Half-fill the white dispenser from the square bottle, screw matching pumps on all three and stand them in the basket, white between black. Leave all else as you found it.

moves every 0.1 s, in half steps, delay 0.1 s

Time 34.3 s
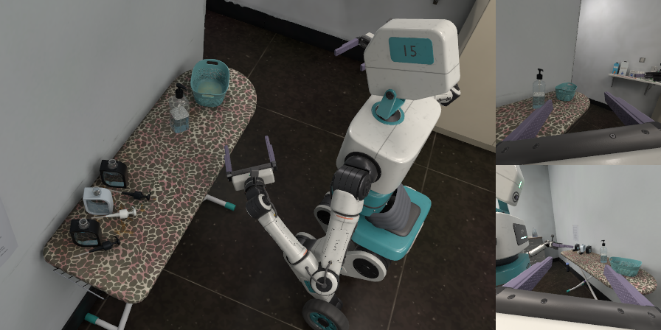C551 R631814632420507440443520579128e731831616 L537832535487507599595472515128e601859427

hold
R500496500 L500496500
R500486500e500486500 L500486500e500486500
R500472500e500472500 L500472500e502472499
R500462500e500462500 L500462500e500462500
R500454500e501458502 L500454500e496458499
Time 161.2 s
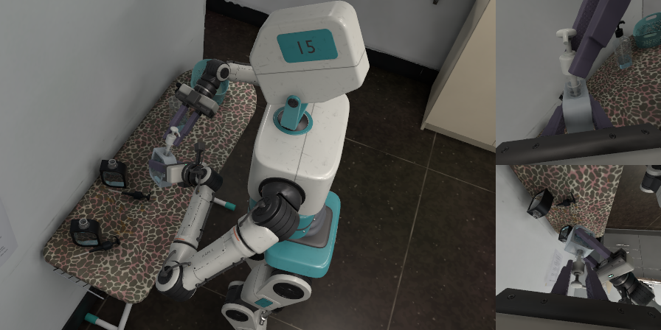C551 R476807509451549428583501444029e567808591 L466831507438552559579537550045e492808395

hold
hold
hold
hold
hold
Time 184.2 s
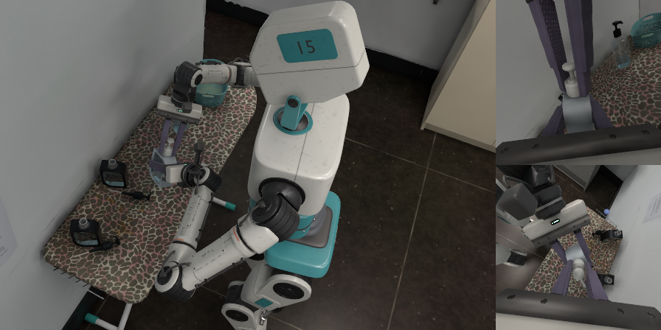C551 R474816506478591466403477503029e528795579 L466831507440552560580537548045e491808394

hold
hold
R502498499500500500500
R498496501 L501502497
R487490511 L513502487
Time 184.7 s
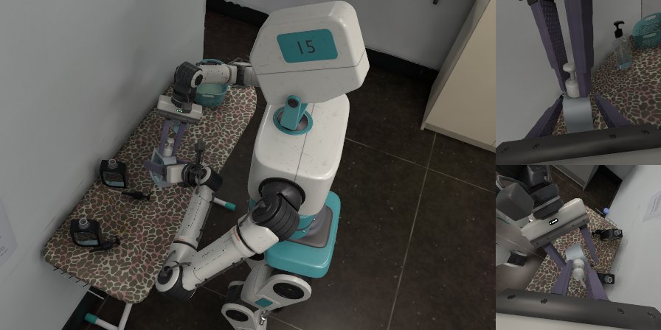C551 R474816506477591466403478505029e528796579 L466831507439552560579537549080e491808395

R477486525 L524500477500498500500
R473482545503496501500 L529502467502496499500
R477482563504492501500 L527506467503490497503
R502492580509484501500e530464551 L493516492507476496500
R533508595514476504500e555462568 L454526520513464494505
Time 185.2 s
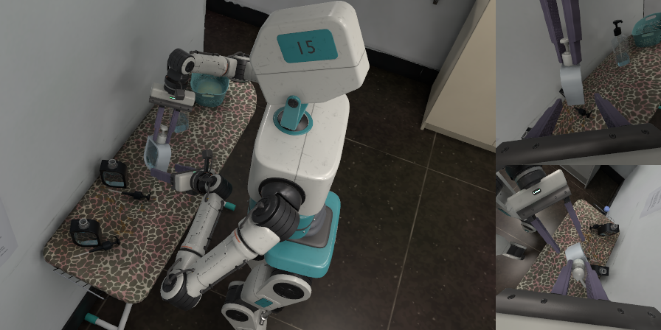C551 R469813520480593469403478497029e530789585 L471833501434551555574534558083e496812393

R552520601516472503500e571476564 L438532534514458493500
R559526598517470500500 L434536535517456494500
R565528590516466497500 L429540533518456498500
R560528596516468499500 L433546534518458498500
R559530598516468499500 L434550535521458499500
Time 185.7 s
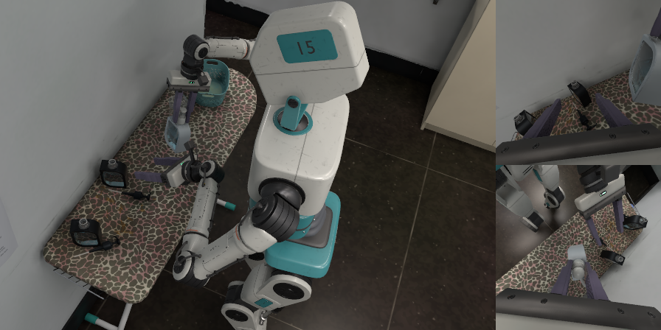C551 R484820548485597479408479466029e552784601 L452843510418547532545519587085e502822414

R559532598516468497500 L436554535522458501500
R559534598514468497500 L439554532520462504500
R558536596513468495500 L447550529520468504500
R558538596515468495500 L461540522516476503500
R558540594515468495500 L475526515510484503500
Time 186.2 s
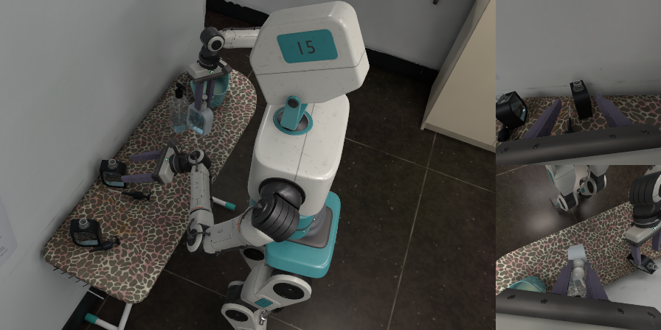C551 R500830575493599489423488437029e575775608 L437857518410541511513502599085e509822437

R558540594513468495500 L487512506504492501500
R555540593513470494500
R549540580511474494500 L498500501
R539540565509478495500
R528538543505484496500
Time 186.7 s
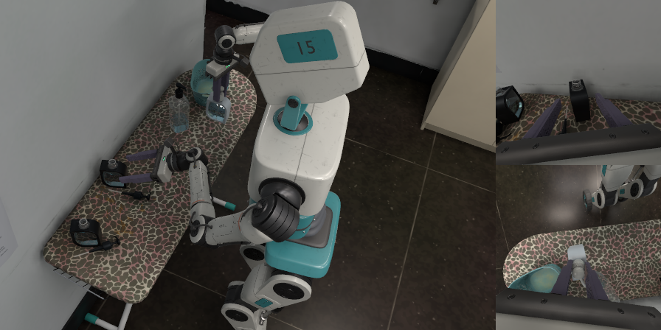C551 R513841597499600498441498420029e587766609 L435859519409541508509500600085e509822440

R515536525504492499500
R506536511
R503538503502498499500
R500536500
R500532500500500500531
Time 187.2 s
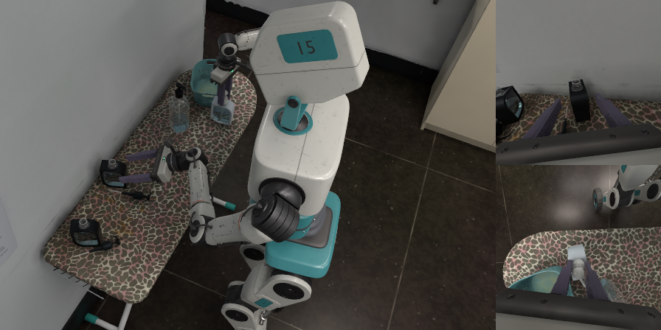C551 R516853602501600501446501416029e588766608 L435859519409541509510500600085e509822440

R500518500
hold
hold
R500500500
hold
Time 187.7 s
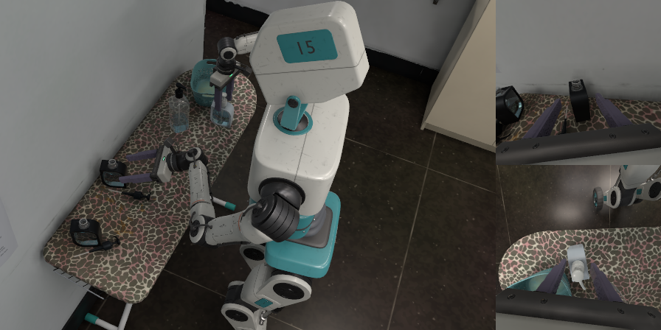C551 R516855602501600501446501416060e588767608 L435859519409541509510500600085e509822440

R500496500
R500484500
R500466500
R500446500
R500436500
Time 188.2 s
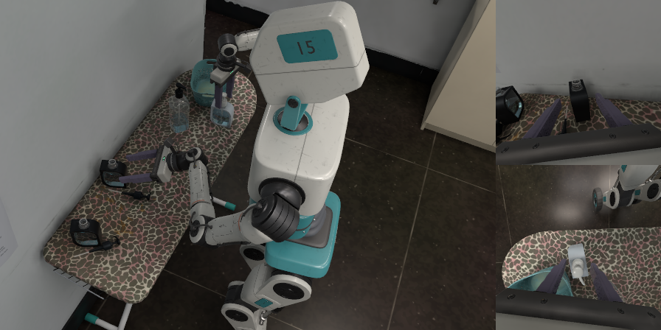C551 R516850602501600501446501416060e589766608 L435859519409541509510500600085e509822440

R500444500
R500462500
R500480500
R500494500
hold
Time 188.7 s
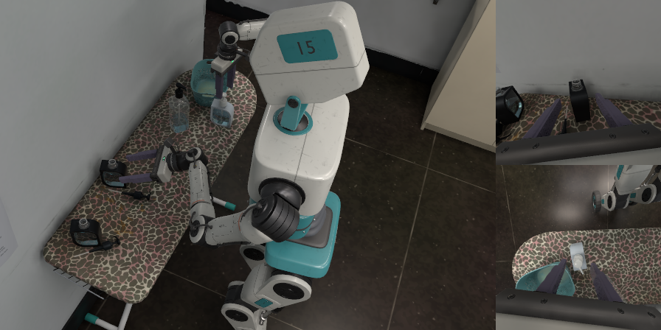C551 R516839602501600501446501416060e590762608 L435859519409541509510500600085e509822440

hold
hold
hold
hold
hold
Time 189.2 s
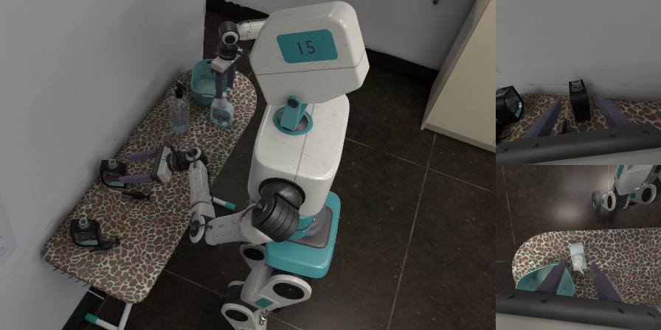C551 R516839602501600501446501416060e590762608 L435859519409541509510500600085e509822440

hold
hold
hold
hold
hold
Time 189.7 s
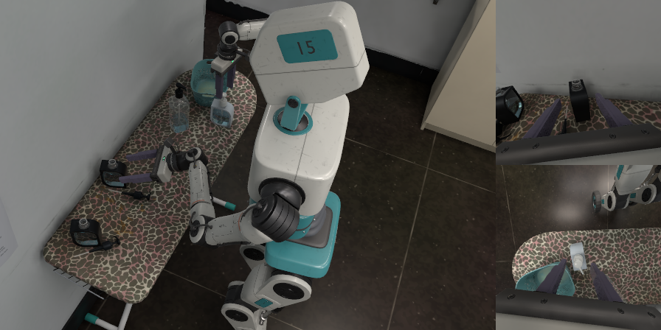C551 R516839602501600501446501416060e590762608 L435859519409541509510500600085e509822440

hold
hold
hold
hold
hold
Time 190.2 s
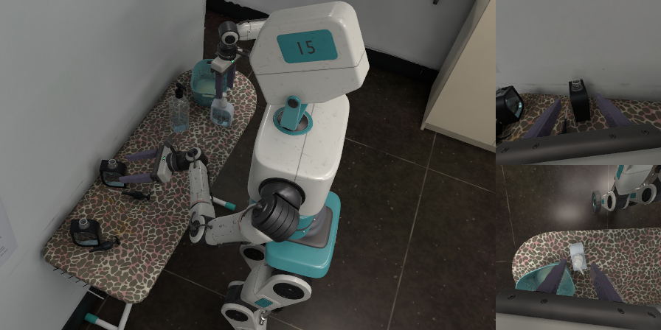C551 R516839602501600501446501416060e590762608 L435859519409541509510500600085e509822440

hold
hold
hold
hold
hold
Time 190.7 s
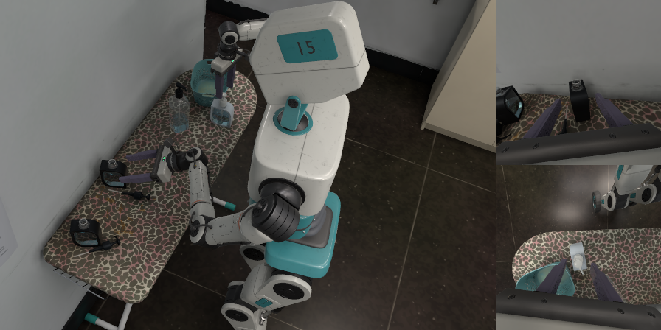C551 R516839602501600501446501416060e590762608 L435859519409541509510500600085e509822440

hold
hold
hold
hold
hold
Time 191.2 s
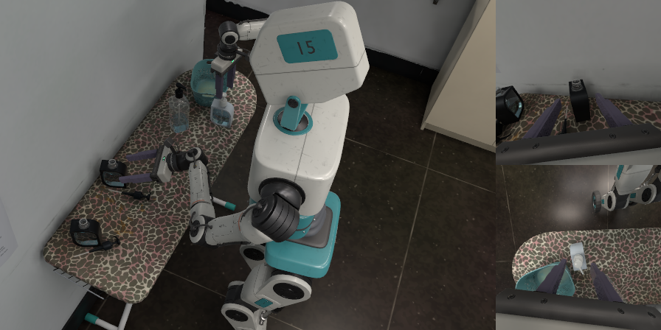C551 R516839602501600501446501416060e590762608 L435859519409541509510500600085e509822440

hold
hold
hold
hold
hold
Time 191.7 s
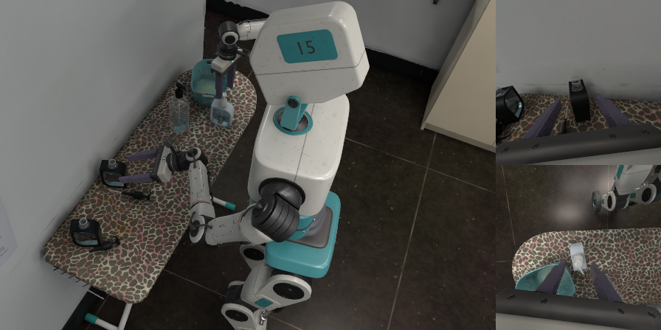C551 R516839602501600501446501416060e590762608 L435859519409541509510500600085e509822440

hold
hold
hold
hold
hold
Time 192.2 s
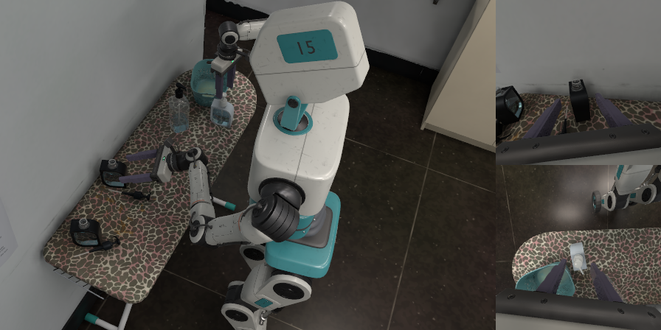C551 R516839602501600501446501416060e590762608 L435859519409541509510500600085e509822440

hold
hold
hold
hold
hold
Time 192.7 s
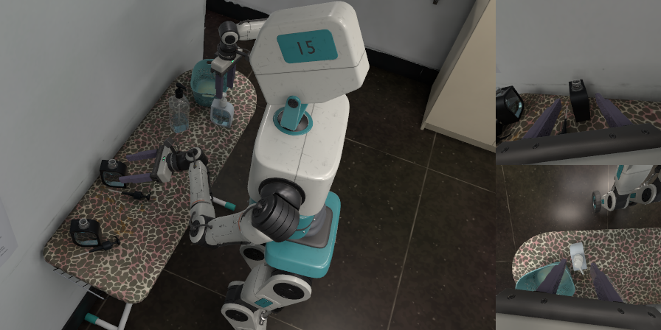C551 R516839602501600501446501416060e590762608 L435859519409541509510500600085e509822440

hold
hold
hold
hold
hold
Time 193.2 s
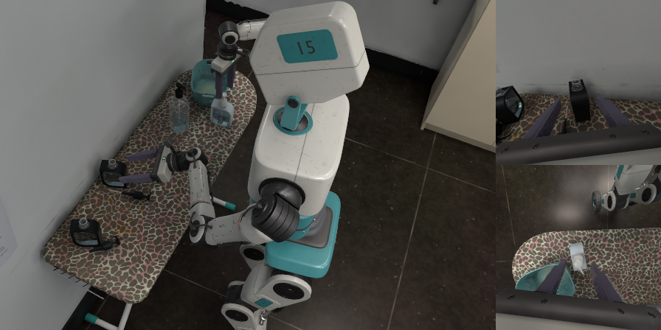C551 R516839602501600501446501416060e590762608 L435859519409541509510500600085e509822440

hold
hold
L488508502
L473516503500502500500
L461522505500504500500
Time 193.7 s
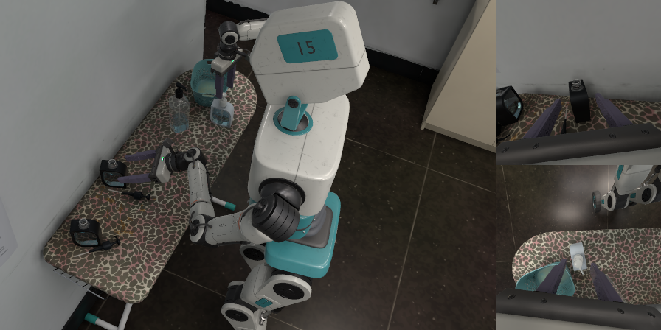C551 R516839602501600501446501416060e590762608 L433860520409541509510500600085e509821441

L455528505500504500500
L456528507500504500500
L458526506500504500500
L464522506500504500500
L472516505502504499493
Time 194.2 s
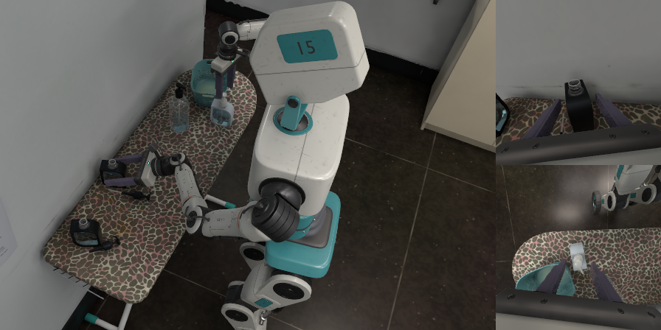C551 R516839602501600501446501416060e590762608 L421868521409540512513501599085e506817446

L486508503
L496502499
hold
hold
hold
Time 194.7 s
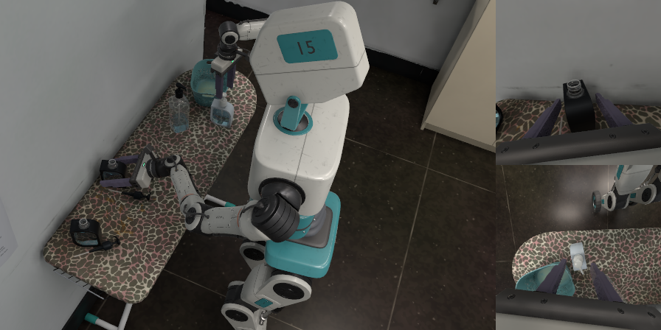C551 R516839602501600501446501416060e590762608 L419869522410541513515500599085e505816447

hold
L500500500500500500493
hold
L500500500500500500493
hold
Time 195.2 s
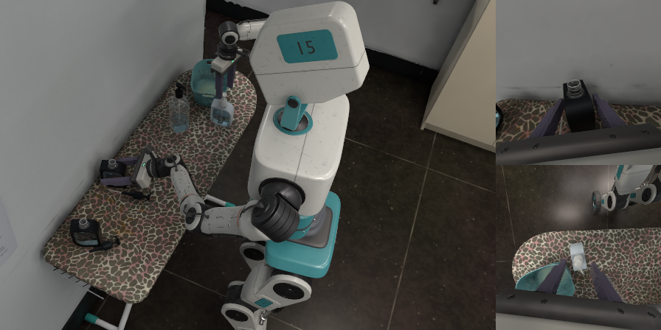C551 R516839602501600501446501416060e590762608 L419869522410541513514500599064e505816447

L500500500500500500493
hold
L500500500500500500493
hold
L500500500500500500493
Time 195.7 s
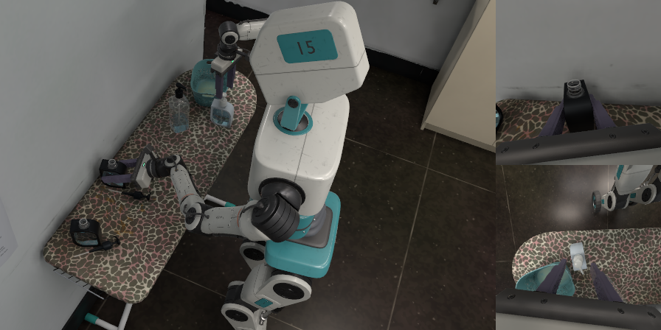C551 R516839602501600501446501416060e590762608 L419869521410541513514500599050e505816447

hold
L500500500500500500493
hold
hold
R499500498500498500500 L500500500500500500504
